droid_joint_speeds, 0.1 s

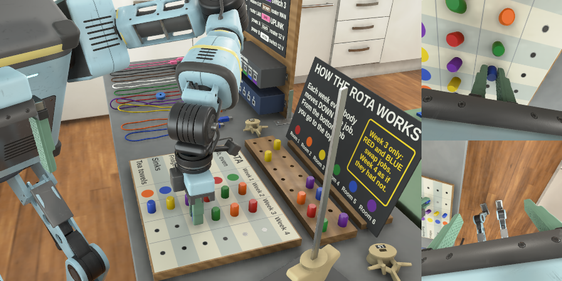R joints 151 27 -95 94 -64 97 -113, 492 -109 1044, 0 0 -100, 0 -100 0, 110. L joints -39 139 54 112 95 -64 126, 479 211 783, 0 0 -100, 87 -50 0, 16. Torso joints 323. Base. Camera 917 -196 1307, -60 62 -51, 72 69 -1

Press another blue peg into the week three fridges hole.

[0.00, 0.00, 0.00, 0.00, 0.00, 0.00, 0.00, 0.00, -0.06, 0.03, -0.03, -0.03, -0.05, 0.06, 0.02, 1.00, -0.001, 0.000, 0.000, 0.00]
